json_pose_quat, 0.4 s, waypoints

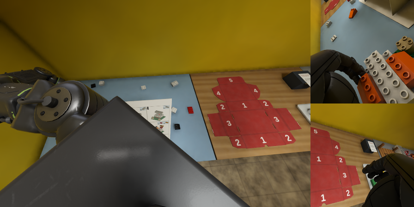R 461 -331 1263, 0 0 -100, 100 0 0, 81, tips 13 -10 103, 18 89 104, 3 90 105, -11 90 102, -24 88 86. L 79 637 909, 0 0 -100, -72 70 0, 43, tips 13 -9 104, 20 -65 105, 5 -64 105, -8 -36 47, -18 -35 43. Base. Head 40 61. Camera 100 43 1487, 37 31 -88, 65 -76 0
{"right": {"position": [0.461, -0.331, 1.263], "rotation": [0.001, -0.707, -0.707, 0.000], "gripper": 0.081, "thumb": [0.013, -0.010, 0.103], "index": [0.018, 0.089, 0.104], "middle": [0.003, 0.090, 0.105], "ring": [-0.011, 0.090, 0.102], "little": [-0.024, 0.088, 0.086]}, "left": {"position": [0.079, 0.637, 0.909], "rotation": [0.002, 0.388, -0.922, 0.001], "gripper": 0.043, "thumb": [0.013, -0.009, 0.104], "index": [0.020, -0.065, 0.105], "middle": [0.005, -0.064, 0.105], "ring": [-0.008, -0.036, 0.047], "little": [-0.018, -0.035, 0.043]}, "base": [0.000, 0.000, 0.000], "head": [0.705, 1.070]}

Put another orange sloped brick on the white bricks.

{"left": {"position": [0.078, 0.635, 0.904], "rotation": [0.002, 0.380, -0.925, 0.001], "gripper": 0.028, "thumb": [0.014, -0.022, 0.103], "index": [0.019, -0.058, 0.104], "middle": [0.005, -0.058, 0.103], "little": [-0.018, -0.034, 0.044]}, "head": [0.704, 1.069]}
